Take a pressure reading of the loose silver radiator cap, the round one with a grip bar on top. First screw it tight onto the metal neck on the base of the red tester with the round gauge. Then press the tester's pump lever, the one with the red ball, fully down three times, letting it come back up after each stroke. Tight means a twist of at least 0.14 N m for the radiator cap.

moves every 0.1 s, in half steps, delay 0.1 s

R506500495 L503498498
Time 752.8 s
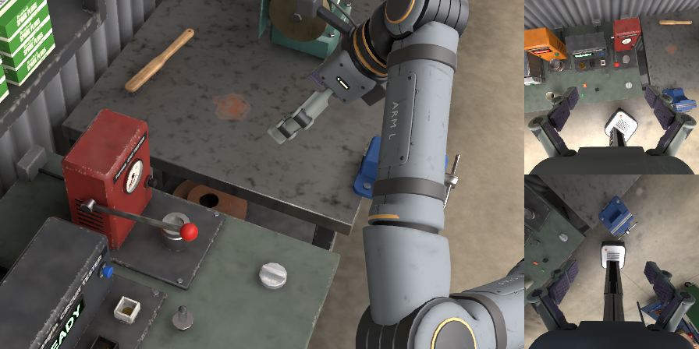C549 R596682510500600500591500541106e656645457 L520661416453584525547500588106e547655333

hold
L501504502503496498500
L499512508506490495500
L493524518512482489500
L488538527515474483500
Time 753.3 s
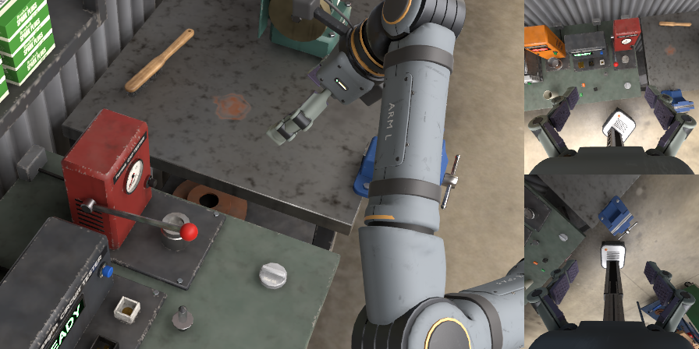C549 R596682510500600500591500541106e656645457 L520662417454585525543496590106e545657334

L484552535519464478500
L482566542522454473500
R508498497 L480582546526446468500
L480598550528436464500
L482616552528428458500
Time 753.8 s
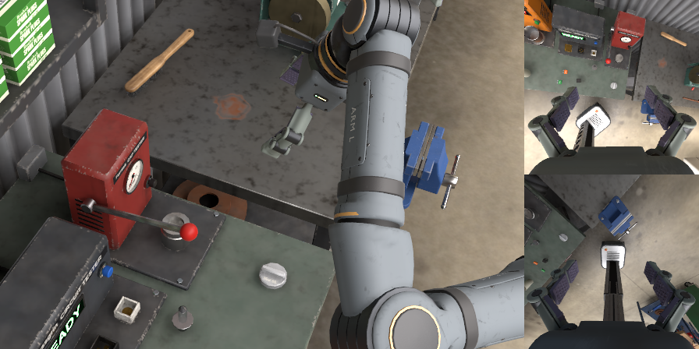C549 R596682510500600500591500541106e656645457 L515676426463589526510476597106e540666341

L483636551526418455500
L486652548525408453500
L490668543524400452500
L493682540522392453500
L495696534519384455500
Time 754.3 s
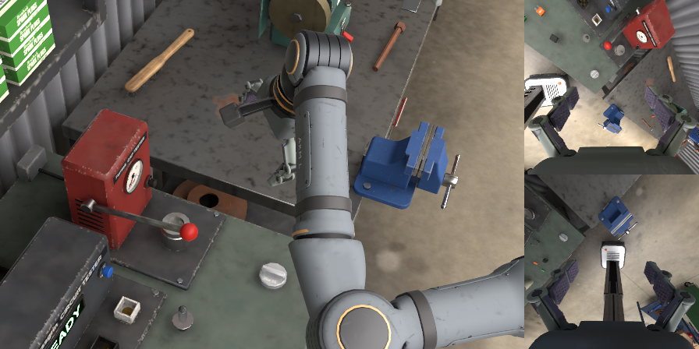C549 R596682510500600500591500541106e656645457 L511707437478595523443469576106e537684349

L499704531518378461500
L502708529517374469500
L506704531520374480500
L511692532523376487500
L521678531524380492500
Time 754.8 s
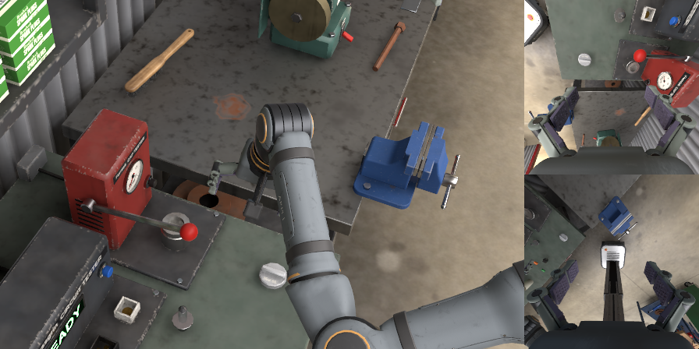C549 R596682510500600500591500541106e656645457 L510748444481596519402481500106e546714358

L532660529525386496500
L542644528526394498500
L548628524524402499500
L553612520523412500500
L557596515520422500500
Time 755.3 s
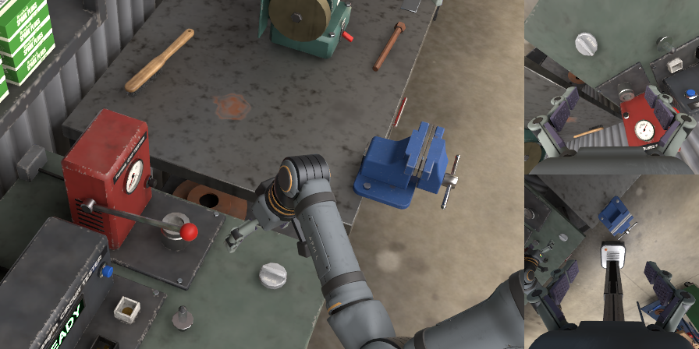C549 R596682510500600500591500541106e656645457 L517778449471594517428490431106e566736365

L555580513518434501500
L552564508517444502500
L545550506514456502500
L536536505511468502500
R506500495 L525522503506478501500
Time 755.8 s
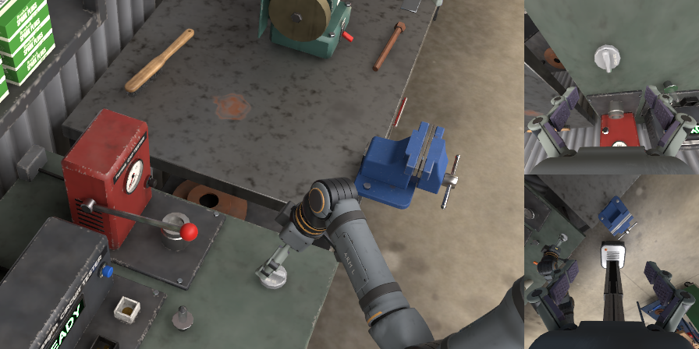C549 R596682510500600500591500541106e656645457 L527792451464592514460499409106e580744369

L514510502
hold
hold
hold
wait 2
L503496498
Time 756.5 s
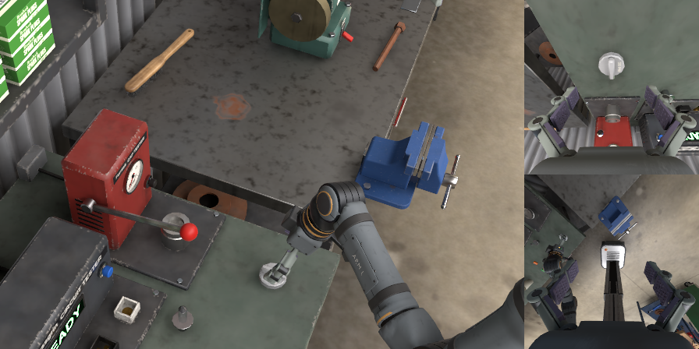C549 R596682510500600500591500541106e656646457 L528793452464592513464500407106e583745370

L505496496
L505494496
hold
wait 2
L503500500501500502460
L502510499503500500460
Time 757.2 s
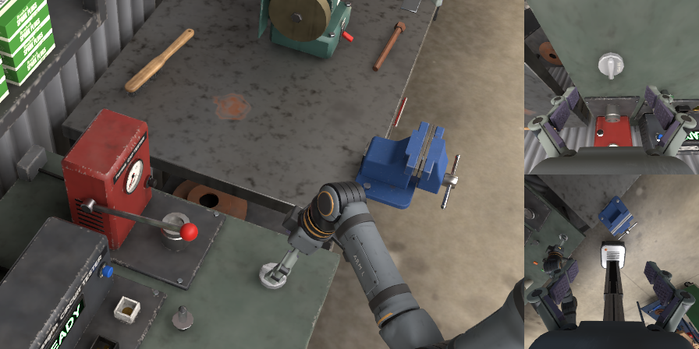C549 R596682510500600500591500541106e656646457 L528793452463592514464500407106e583745369

L500522500503500500460
L500532500
L500538500500502500460
L503538500500502500460
L504534499500500500460
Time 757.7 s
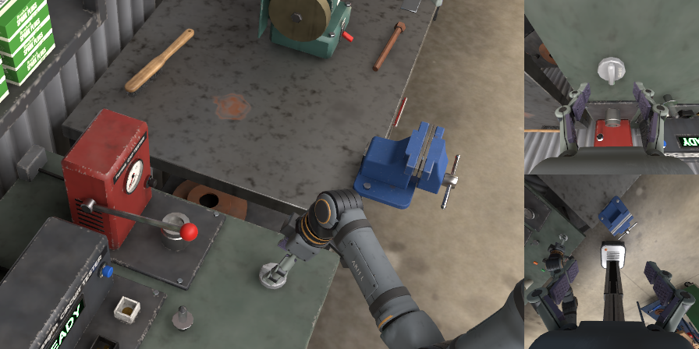C549 R596682510500600500591500541106e656646457 L528799452464592514464500407066e583745369

L504526499500500500463
L502518499
L502510499
hold
hold
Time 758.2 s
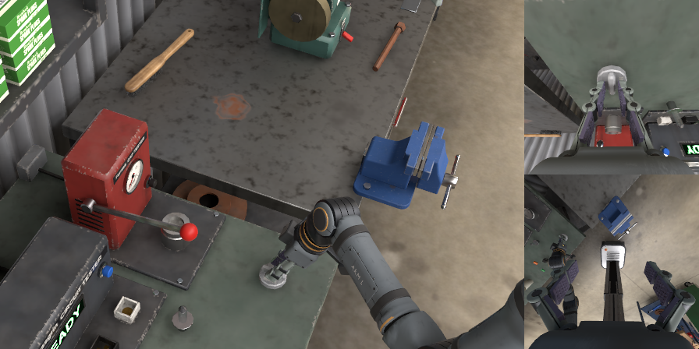C549 R596682510500600500591500541106e656646457 L528804452464592514464500407022e585746370

L503498498501500502478
hold
hold
L503496498500500500500
hold
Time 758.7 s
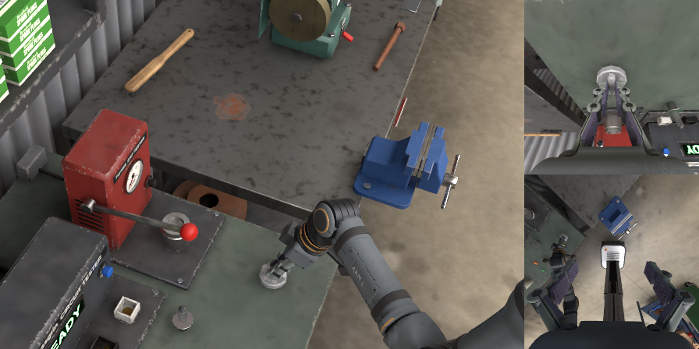C549 R596682510500600500591500541106e656646457 L528804452463592515464501407011e585746370

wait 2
L500474500
L497450502500498500500
L485418507500494500500
L473398511499490498500
L453386518499484498500
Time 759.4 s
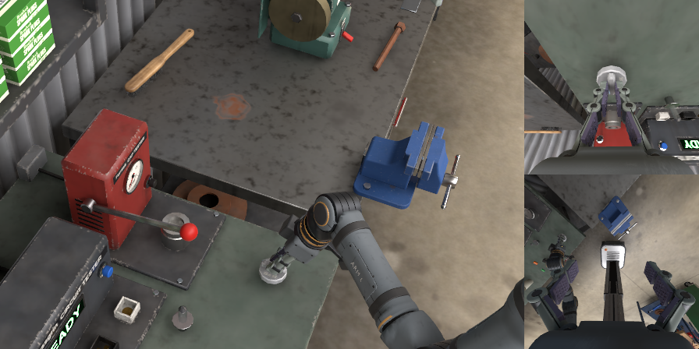C549 R596682510500600500591500541106e656646457 L527796452463592514465501406011e581745371

L437384526499480498500
L421388532499474498500
L411396535500468500500
L403404538500464500500
L398412540501462502500
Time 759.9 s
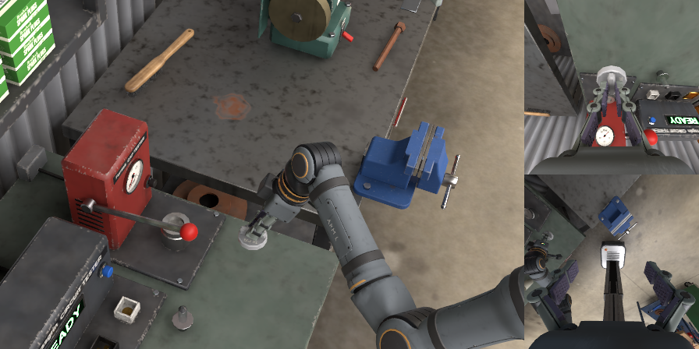C549 R596682510500600500591500541106e656646457 L512775458463593508481500402011e569736385

L394418543501462502500
L393424544502464503500
L396430542501466504500
L402436540501470504500
L420448533499478506500
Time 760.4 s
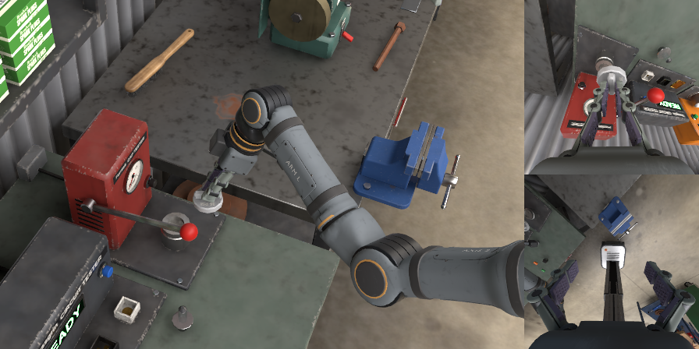C549 R596682510500600500591500541106e656645457 L490760467463593498507501400011e560718406

L439458526498484504500
L467472515
hold
hold
hold
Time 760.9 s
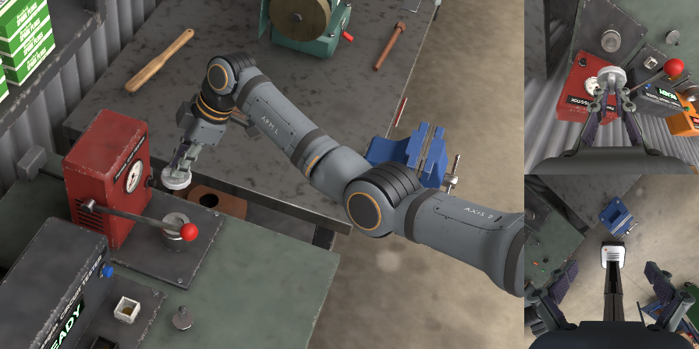C549 R596682510500600500591500541106e656645457 L479754472462592493516499401011e558703415

hold
hold
hold
hold
L508496494
hold
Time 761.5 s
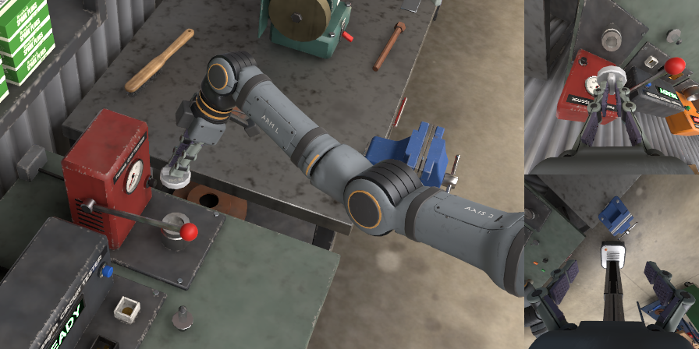C549 R596682510500600500591500541106e656645457 L479754472462592493516500401011e558703416

hold
hold
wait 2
R508504494e501508502 L506500495
R510514493e500516503 L506510495e500508503
R510528493e500532503 L506526495e500524503
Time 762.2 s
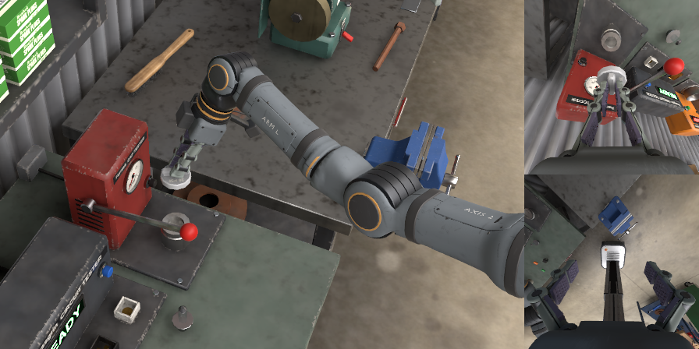C549 R596682510500600500591500541106e656645457 L479754472462592493516500401011e558704415

R510546493e500546500 L505542496e501538504
R508562494e500560503 L505558496e501546504
R509570496e498568504 L506564498e501550504
R509568496e498572507 L506564498e501552504
R511568494e498572507 L506560498e501554504
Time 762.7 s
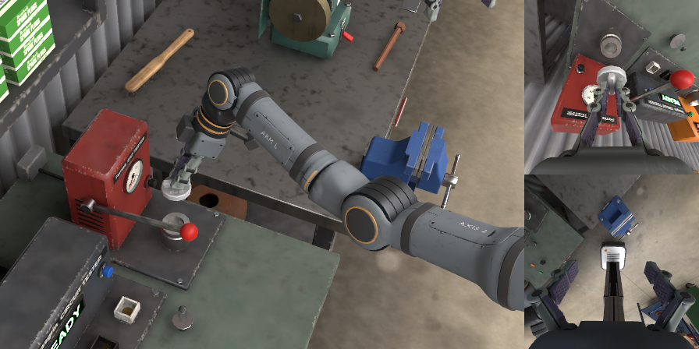C549 R596692510500600500591500541106e656655457 L479765471462592493516500401011e558715415

R510564493e499570506 L505558496e501554504
R511562492e498570504 L506554495e501554504
R510564493e499572506 L506556495e501552504
R510564493e499572506 L505556496e501552504
R511560494e499570506 L505552496e499552506
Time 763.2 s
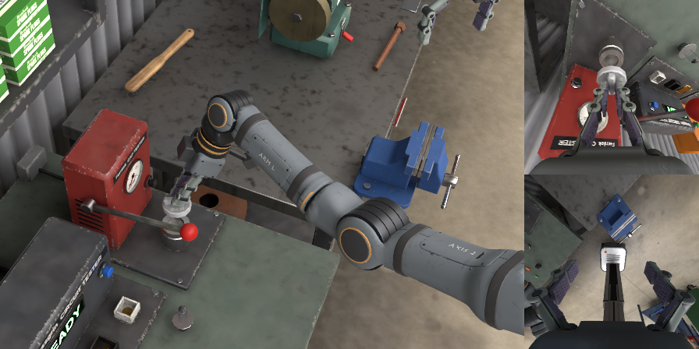C549 R596705510500600500591500541106e656667457 L480777471462592493516500401011e558727415

R511548494e499568506 L505540496e500548503
R511530494e498550507 L505524496e500532503
hold
hold
hold
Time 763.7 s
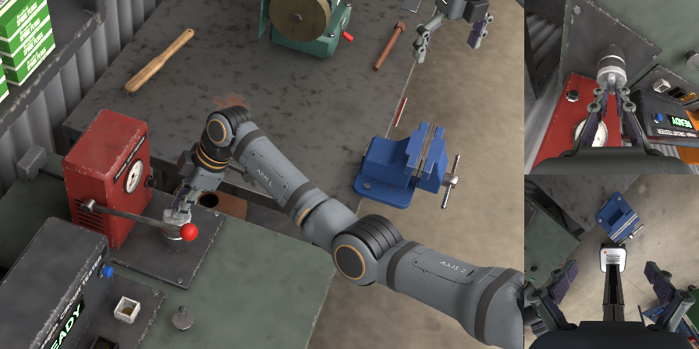C549 R596712510500600500591500541106e656675457 L479784472462592494516500401011e558735415

hold
R506502495
hold
hold
L505502496
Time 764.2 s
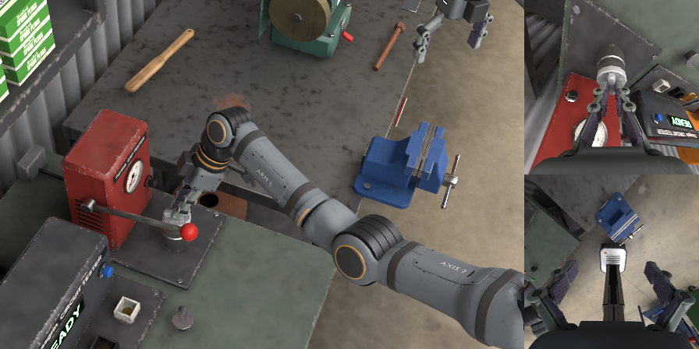C549 R596712510500600500591500541106e656676457 L479784471462592493516500401011e558734415

L504506495
L504510495
L502510496
L503510498
L505508496
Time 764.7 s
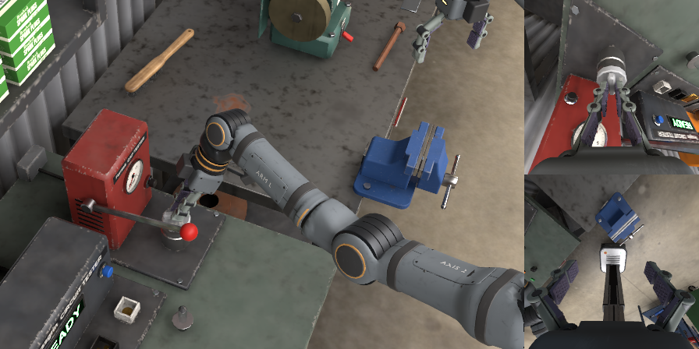C549 R596712510500600500591500541106e656676457 L479787471462592493516500401011e558733416

hold
hold
hold
L505498496494518499500
L505498496486538498500
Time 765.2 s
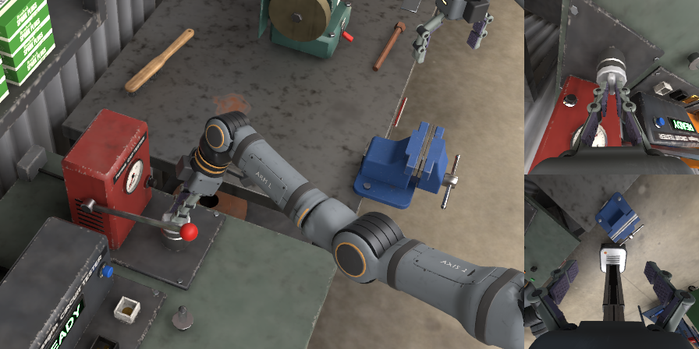C549 R596712510500600500591500541106e656676457 L479787471462592493516500401011e558734415

L505498496472568496500
L505498496461592495500
L505498496450614493500
L505498496444626492500
L505498496441634492500
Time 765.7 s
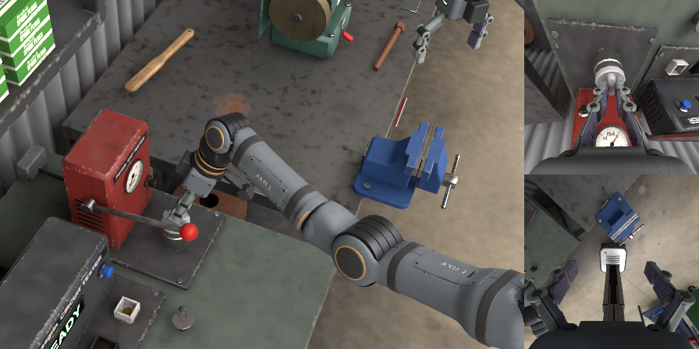C549 R596712510500600500591500541106e656676457 L479788471462592495462479410012e557734415

L506498495441638492500
L506496495441638492500
L506496495441638492500
L506496495442638494500
L506496495441638492500
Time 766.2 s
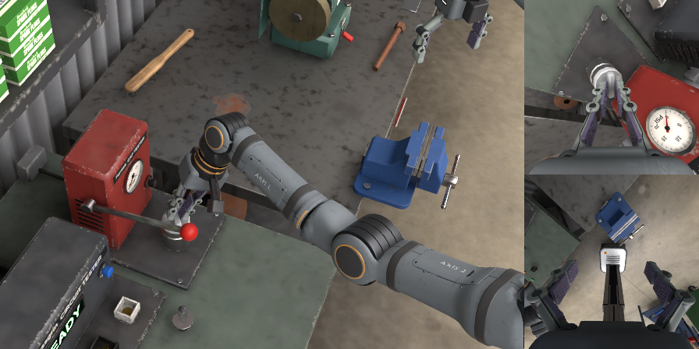C549 R596712510500600500591500541106e656676457 L479788471462592494408462491013e558734415

L505498496444632492500
L504498495447624493500
L504500495454610495500
R506500495 L504500495459598496500
L504502495466582495500
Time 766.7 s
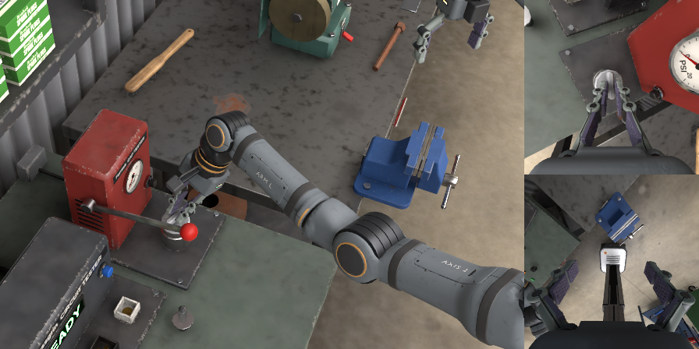C549 R596712510500600500591500541106e656676457 L479787471462592494438479575012e558734415

L504502495471570495500
L502502496476556495500
L502500496482544499500
L502500496487528500500
hold
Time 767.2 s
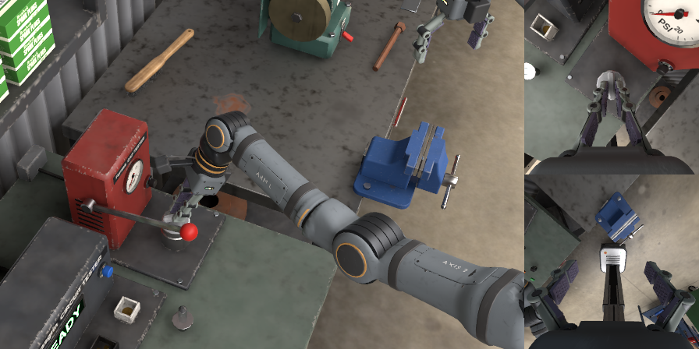C549 R596712510500600500591500541106e656676457 L479787471462592494475496597011e558734415

hold
L502500496
hold
hold
L502500496498506501500
L502500496496512501500
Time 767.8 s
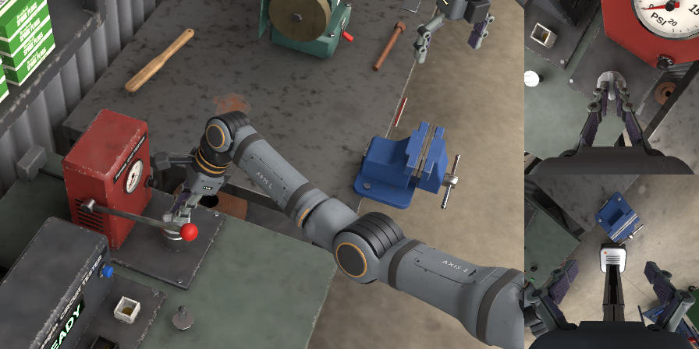C549 R596712510500600500591500541106e656676457 L479787471462592494479498598011e558733415

L502500496493516500500
L502500496493518500500
L502500496491518502500
L502500496493518500500
L503496498500500500500
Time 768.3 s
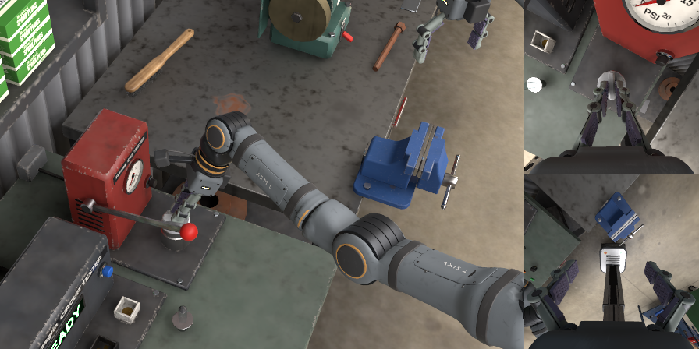C549 R596712510500600500591500541106e656676457 L479787471462592494488502599012e558734415

hold
hold
hold
hold
L505498496501502502512
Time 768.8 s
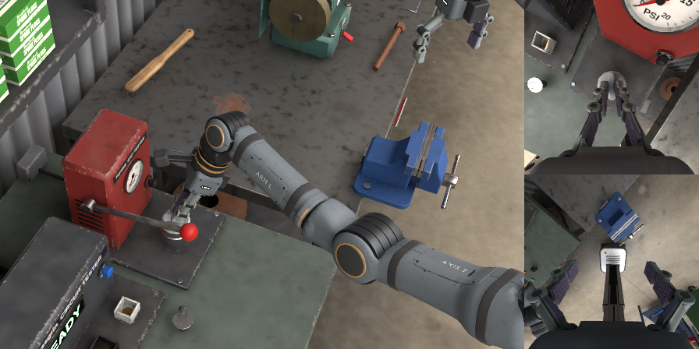C549 R596712510500600500591500541106e656676457 L479787471462592494487501599011e558734415

hold
hold
L505496496500500500500
hold
L505476496502498499500
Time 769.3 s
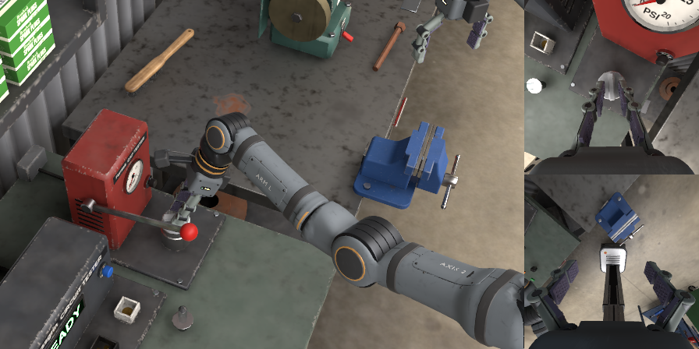C549 R596712510500600500591500541106e656676457 L479788471462592494487501599024e558734415

L506454495503496500476
L507420490509494498500
L509394483518492497500
L513378467530492493500
L516374452538496491500
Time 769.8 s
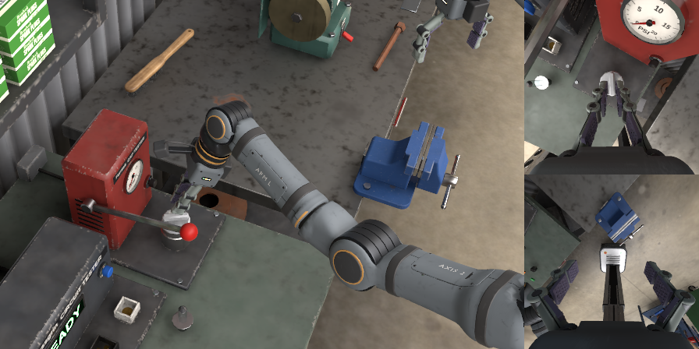C549 R596712510500600499591500541106e656676457 L480775470463593499484495599001e555737410

L522382430538498491500
L528394411531502491500
L536420395518506494500
L538446385508510497500
L536480395499514498500
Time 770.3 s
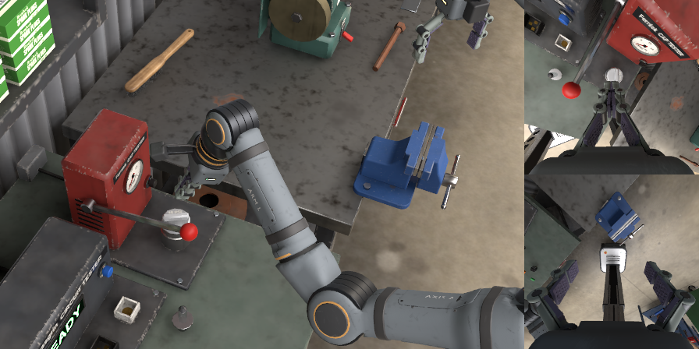C549 R596712510500600499591500541106e656676457 L484754455466592519483474595000e545741384

L530508414494516499500
L522518443494514499500
L514514469
hold
hold
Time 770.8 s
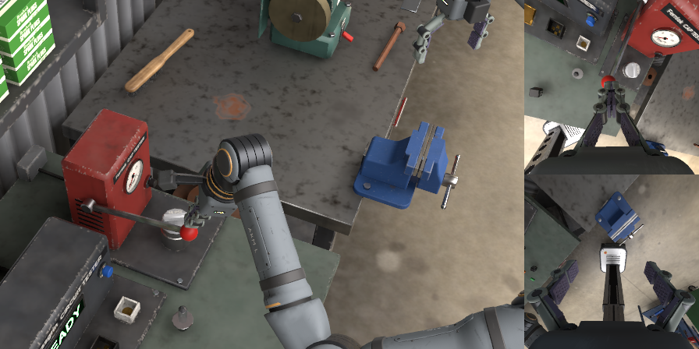C549 R596712510500600500591500541106e656676457 L488755442467592520491476597000e541736364

hold
hold
hold
hold
hold
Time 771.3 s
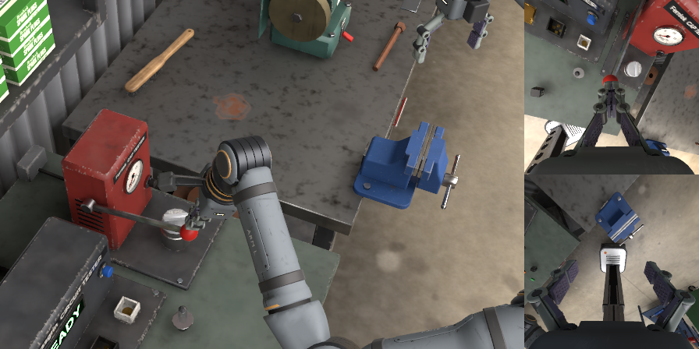C549 R596712510500600500591500541106e656676457 L488755441468593520491476597000e541736364

L502498499
hold
hold
hold
L506520495
L509546496
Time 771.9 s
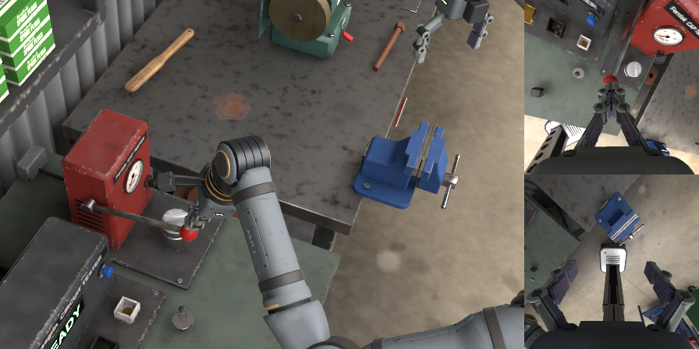C549 R596712510500600500591500541106e656676457 L488756442468593520491476597000e541736364

L509584496
L503610498
L494622499
L485616504
L482592503
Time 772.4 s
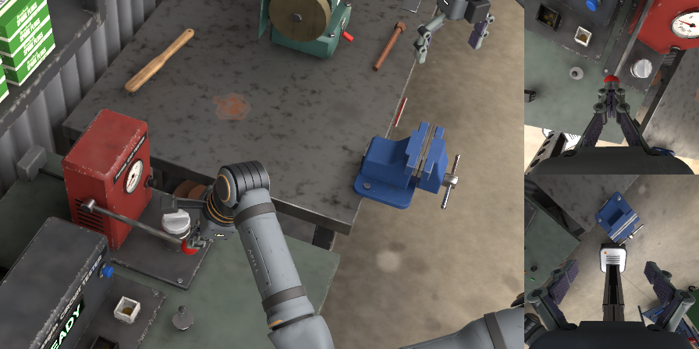C549 R597712510500600500591500541106e656676457 L488774441468593520491476597000e545743361

L485564504
L492534503
L500510500
L509478496
L518444494
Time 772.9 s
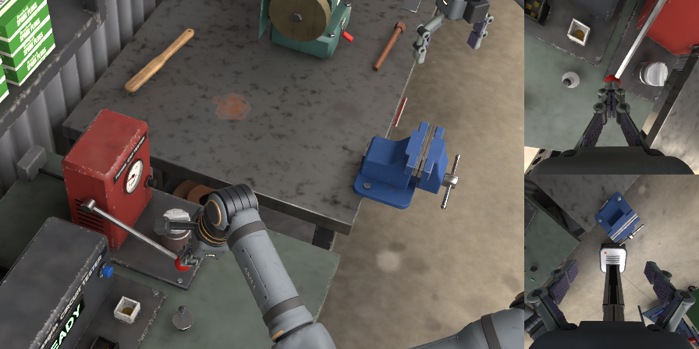C549 R596712510500600500591500541106e656676457 L485784442468593520491476597000e546746363

L521408491
L522384493
L515376493
L508382497
L502406499
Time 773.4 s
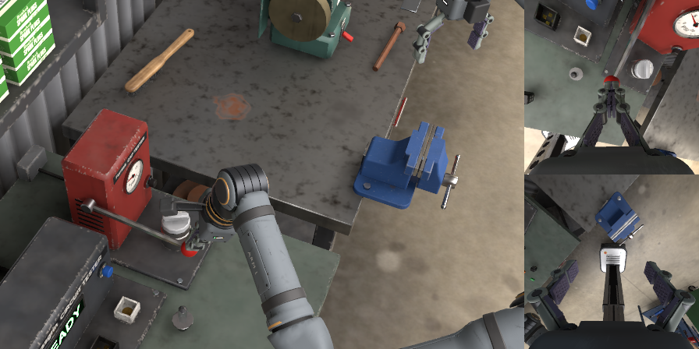C549 R596712510500600500591500541106e656676457 L488766441468592520491476597000e542738361

L500438500
L503486498
L506530495
L506576495
L502606496
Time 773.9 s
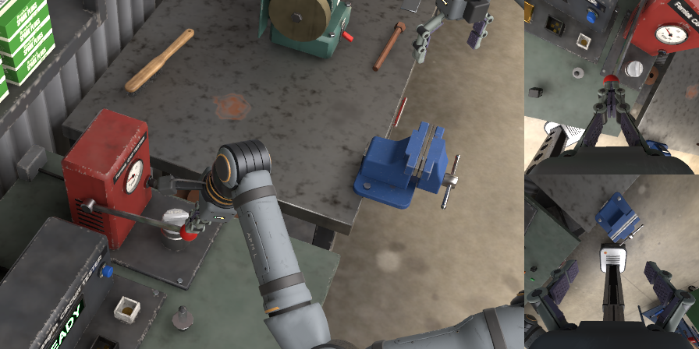C549 R596712510500600500591500541106e656676457 L488760442468593520491476597000e542738362

L493620500
L485616504
L484592505
L486564505
L492534503
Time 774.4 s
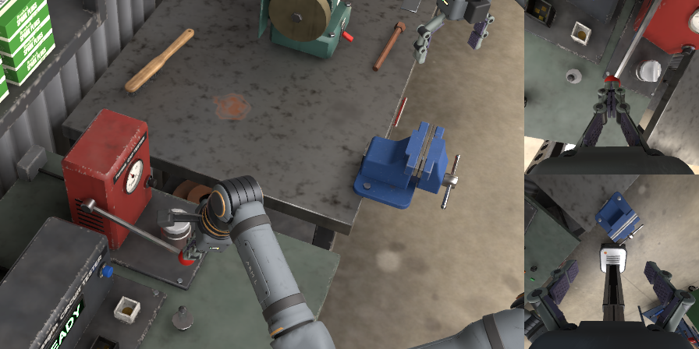C549 R596712510500600500591500541106e656676457 L486782442468593520491477597000e546746363

L500510500
L509478496
L517444492
L521408491
L521384491
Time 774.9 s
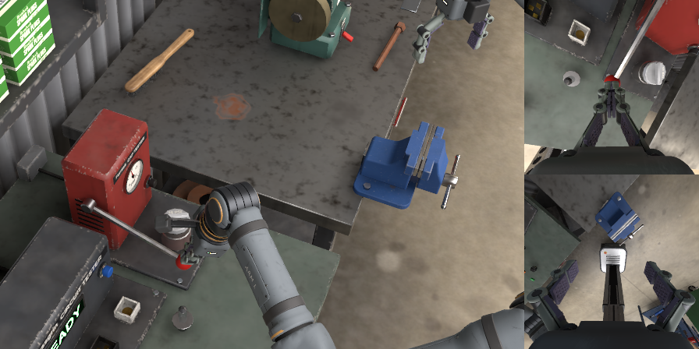C549 R596712510500600500591500541106e656676457 L487780442468593520491476597000e545743361

L515376493
L508382497
L502406499
L500438500
L503486498
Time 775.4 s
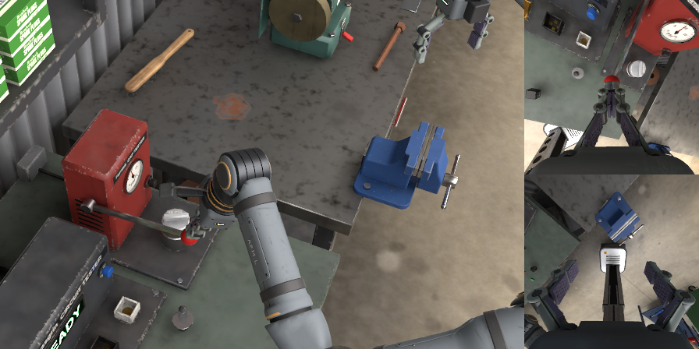C549 R596712510500600500591500541106e656676457 L488758441468593520491476597000e541737363

L508530497
L506576495
L503606498
L494620499
L487616503
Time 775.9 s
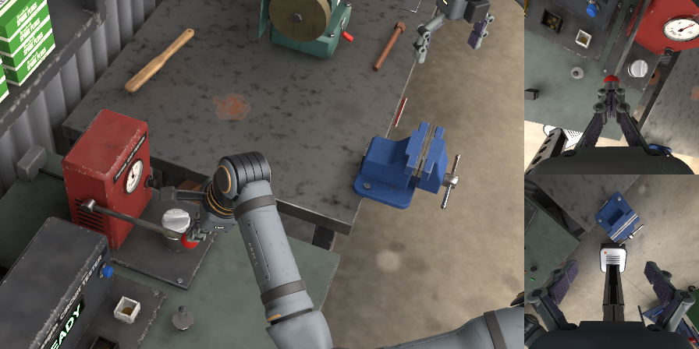C549 R597712510500600500591500541106e656676457 L488769441468593520491476597000e543741361

L482592503
L484564505
L492534503
L498510501
L509478496
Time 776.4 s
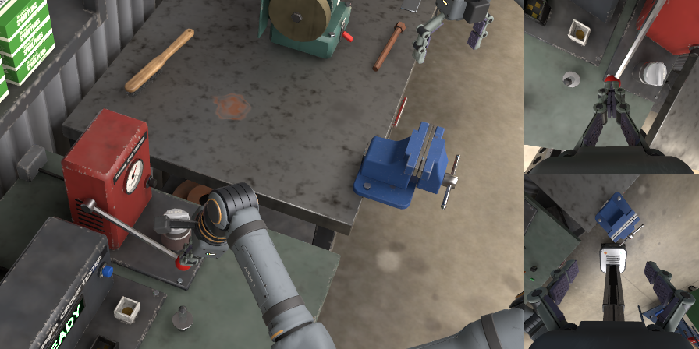C549 R596712510500600500591500541106e656676457 L485784442468593520491477597000e547747363

L518446494
L523408490
L522384493
L515374493
L508382497
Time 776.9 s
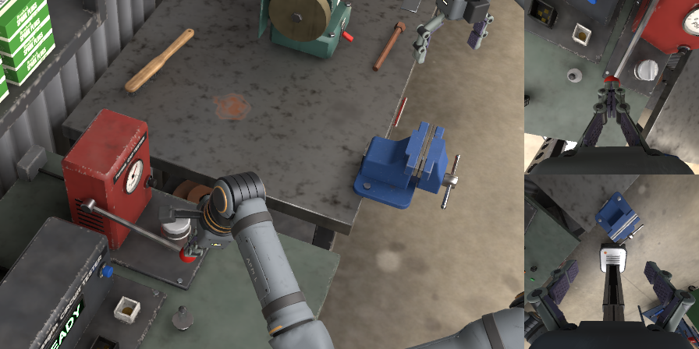C549 R596712510500600500591500541106e656676457 L488771441468593520491476597000e543739361

L502408499
L500436500
L499462498
hold
hold
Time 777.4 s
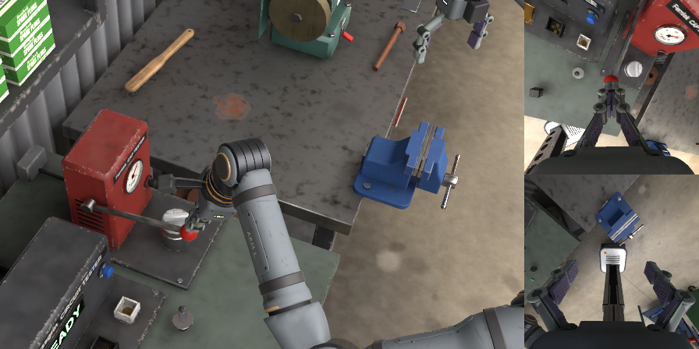C549 R596712510500600500591500541106e656676457 L488756442468593520491476597000e541736364

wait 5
L504498499
hold
hold
hold
L510482500500500500540
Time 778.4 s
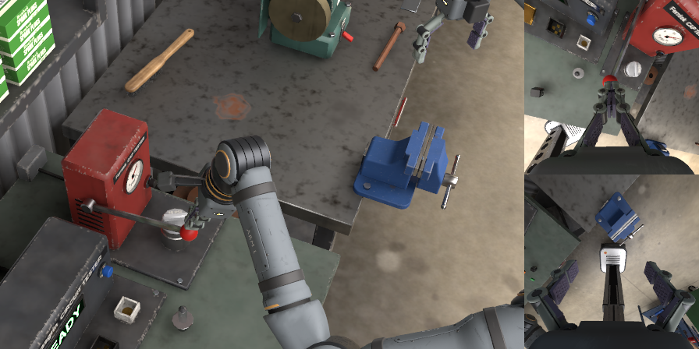C549 R596712510500600500591500541106e656676457 L488755442468593520491476597000e541736365

L520466503500500500540
L538454507500500500540
L558452511500500500540
L573460513500500500540
L578468513500500500540
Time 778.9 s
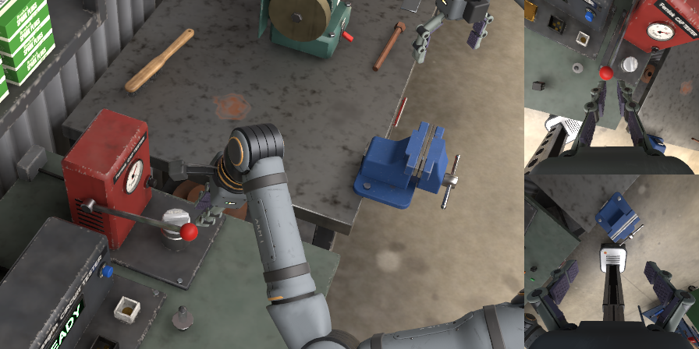C549 R596712510500600500591500541106e656676457 L494749443468593520491476597025e541736367

L570476512500500500540
L557484509500500500540
L536490505499500498540
L521496501499500498532
hold
